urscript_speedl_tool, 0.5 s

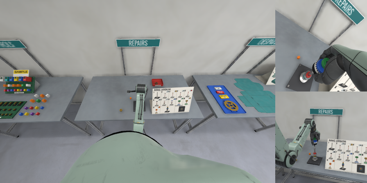R 20 726 548, 0 100 0, 11 0 99, 43, tips 20 23 149, 31 86 150, 8 85 150, -13 52 68. Base. Head -18 51. Camera 954, 0 78 63, 100 0 0

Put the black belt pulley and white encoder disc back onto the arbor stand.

speedl(in_tool([0.000, -0.001, 0.077, 0.00, 0.00, 0.00]), a=5)
rq_move(191)
set_thumb([0.000, 0.000, 0.000])
set_index([0.000, 0.000, 0.000])
set_middle([0.000, 0.000, 0.000])
set_ring([0.000, 0.000, 0.000])
set_base([0.000, 0.000, 0.000])
set_head([0.00, 0.00])
